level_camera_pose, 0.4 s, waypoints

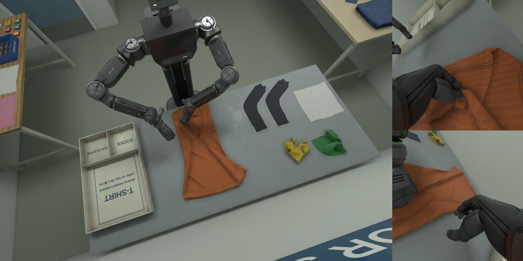R -239 1056 377, 0 100 0, 74 0 -67, 35, tips 13 15 105, 17 63 105, 3 63 105, -11 63 102, -23 65 91. L -149 1155 502, 19 97 17, 71 -25 66, 0, tips 11 -34 104, 19 -42 106, 3 -40 105, -11 -39 103, -24 -40 92. Base. Camera 1187, -6 93 35, 100 7 0
R440764344500600500574500433035t500500500i500500500m500500500r500500500l500500500 L463789376519597517571475566000t500500500i500500500m500500500r500500500l500500500 B500500500

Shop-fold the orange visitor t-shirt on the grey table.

R440764344500600500574500433036l499500500 L464789375519597517571474566000t508459471i495526485m502513492r500499500
